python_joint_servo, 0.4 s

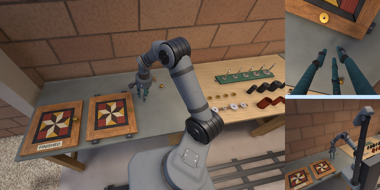R joints 42 -66 43 96 -11 48 37, 541 57 58, -1 1 -100, 46 89 1, 42. Torso joints 780. Base. Head -10 52. Camera 14 156 767, 61 -11 -79, -17 -99 0
arm.servo_j([0.742, -1.150, 0.744, 1.676, -0.198, 0.841, 0.646])
arm.gripper.move(0.042)
torso.move(0.780)
base.move(0.000, 0.000, 0.000)
head.move(-0.173, 0.908)

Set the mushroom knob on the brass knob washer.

arm.servo_j([0.736, -0.937, 0.820, 1.508, -0.242, 0.956, -0.039])
head.move(-0.175, 0.907)
